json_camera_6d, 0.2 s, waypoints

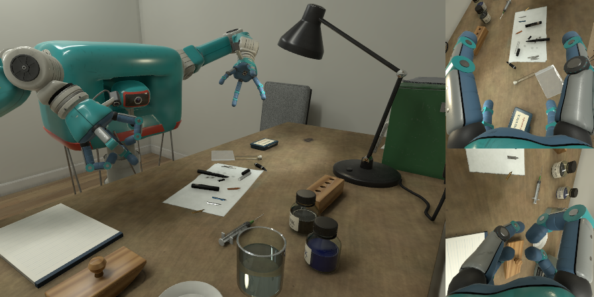R -166 19 520, 68 70 21, 27 2 -96, 6, tips 0 0 123, 19 0 91, 0 19 91, -19 0 91. L 65 -189 910, -11 82 -56, -93 -29 -23, 126, tips 0 73 123, 73 0 123, 0 -73 123, -73 0 123. Camera 315, -1 -95 -31
{"right": {"position": [-0.166, 0.019, 0.520], "rotation": [0.677, -0.715, 0.176, 0.274, 0.022, -0.961], "gripper": 0.006, "thumb": [0.000, 0.000, 0.123], "index": [0.019, 0.000, 0.091], "middle": [0.000, 0.019, 0.091], "ring": [-0.019, 0.000, 0.091]}, "left": {"position": [0.065, -0.189, 0.910], "rotation": [0.352, -0.497, -0.793, -0.929, -0.290, -0.231], "gripper": 0.126, "thumb": [0.000, 0.073, 0.123], "index": [0.073, 0.000, 0.123], "middle": [0.000, -0.073, 0.123], "ring": [-0.073, 0.000, 0.123]}}

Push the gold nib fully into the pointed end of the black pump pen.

{"right": {"position": [-0.136, 0.050, 0.544], "rotation": [0.716, -0.665, 0.213, 0.273, -0.013, -0.962], "gripper": 0.006, "thumb": [0.000, 0.000, 0.124], "index": [0.019, 0.000, 0.091], "middle": [0.000, 0.020, 0.091], "ring": [-0.019, 0.000, 0.091]}, "left": {"position": [0.065, -0.189, 0.910], "rotation": [0.352, -0.497, -0.793, -0.929, -0.290, -0.231], "gripper": 0.126, "thumb": [0.000, 0.073, 0.123], "index": [0.073, 0.000, 0.123], "middle": [0.000, -0.073, 0.123], "ring": [-0.073, 0.000, 0.123]}}
